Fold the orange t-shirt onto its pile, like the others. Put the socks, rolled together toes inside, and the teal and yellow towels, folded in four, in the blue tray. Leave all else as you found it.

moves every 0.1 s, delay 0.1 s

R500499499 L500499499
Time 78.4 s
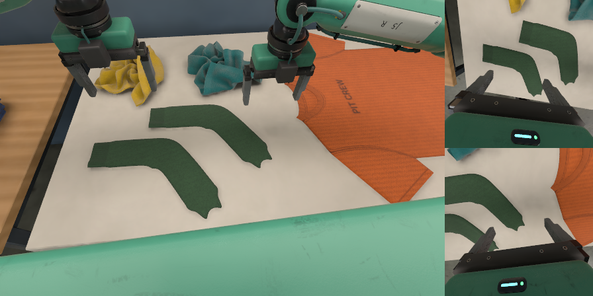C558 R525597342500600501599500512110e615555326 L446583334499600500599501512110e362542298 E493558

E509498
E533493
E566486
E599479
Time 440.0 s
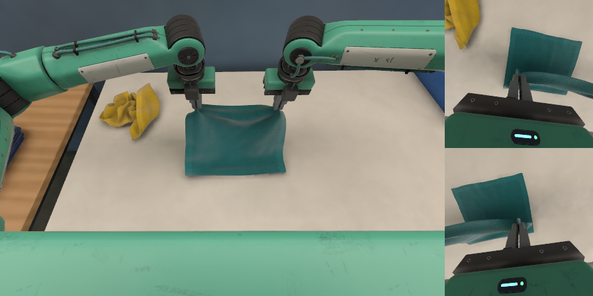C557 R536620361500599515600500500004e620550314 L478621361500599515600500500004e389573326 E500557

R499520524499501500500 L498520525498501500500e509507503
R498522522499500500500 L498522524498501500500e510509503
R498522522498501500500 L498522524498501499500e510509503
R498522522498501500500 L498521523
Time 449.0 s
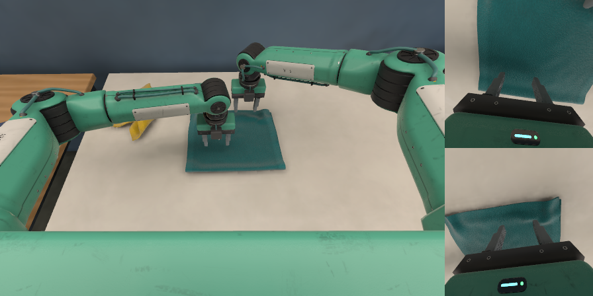C557 R517657391500600500600500503061e584574332 L494658350499600500600501503061e404594326 E500557

R474506498 L536506474e530508504
R483503499 L522504483e519506502
hold
L500499499
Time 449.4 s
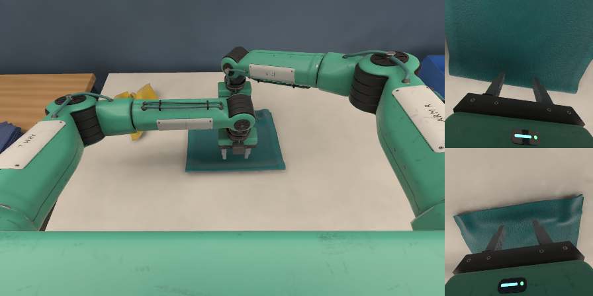C557 R506660391500600500600500503061e574576333 L508661340499600500600501503061e416598328 E500557

hold
R500501499 L500501499
R498510499500499500500 L500510499500499500500
R496518499500498500500 L499518500500498500500
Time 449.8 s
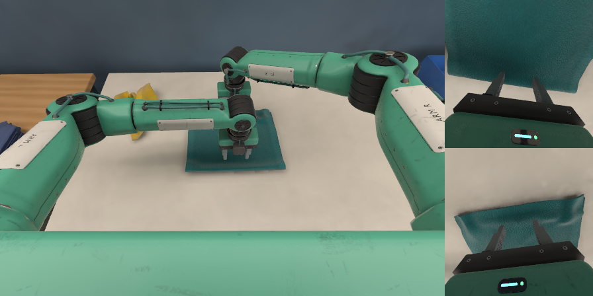C557 R506660391500600500600500503061e574577333 L508661340500600500600500503061e416598328 E500557

R497516499 L499516500
R499510499500499500500 L500510499
R500505499 L500506499
R500505498500500500497 L500505499
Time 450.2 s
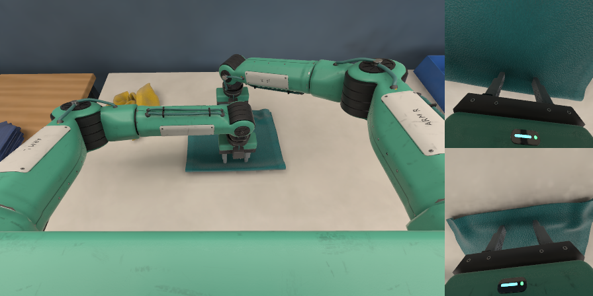C557 R505667391500600500600500505061e572580333 L508667340500600500600500505061e416601326 E500557

L500503499500500500497
L500501499500500500509
hold
hold
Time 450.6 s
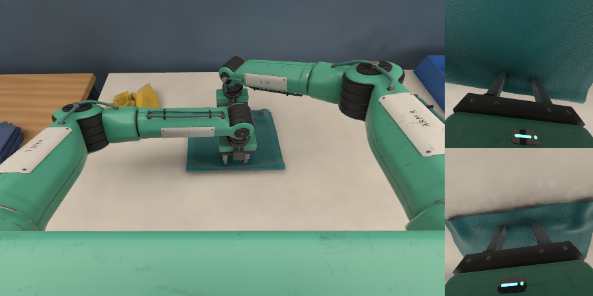C557 R505668391500600500600500505058e571581333 L508669340500600500600500505060e417602326 E500557

hold
R500500499500500500503
hold
hold
hold
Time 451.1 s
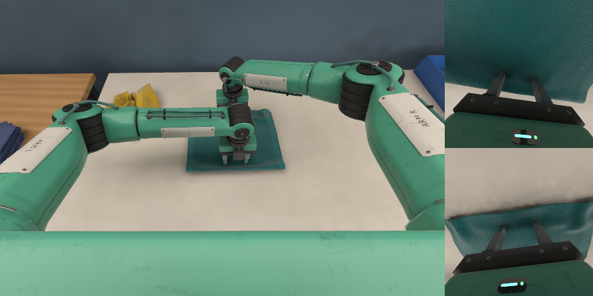C557 R505668391500600500600500505061e571581333 L508669340500600500600500505060e417602326 E500557

R500500499500500500490 L499500500500500500490
R500500499500500500490 L499500500500500500490
R500500499500500500497 L500500499500500500497
L500500499
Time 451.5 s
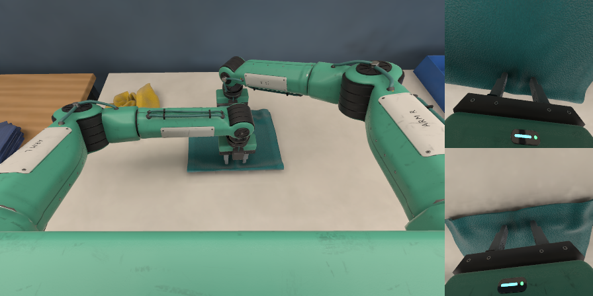C557 R505668391500600500600500505048e571581333 L508669340500600500600500505048e416602326 E500557

hold
hold
R501500499500500500490 L500500499500500500490
R501500499500500500490 L500500499500500500490
R500500499501500500497 L500500499500500500497
